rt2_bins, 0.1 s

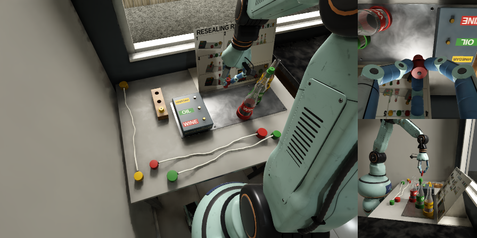R 424 -122 222, 0 0 -100, 50 87 0, 18, tips 0 -15 146, 17 10 147, -15 8 146. Base. Head -17 59. Camera 34 191 698, 49 -15 -86, -29 -96 0

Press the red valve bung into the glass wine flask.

0 122 112 136 128 128 128 249 128 128 128 128 128 128 128 128 128 128 128 128 128 128
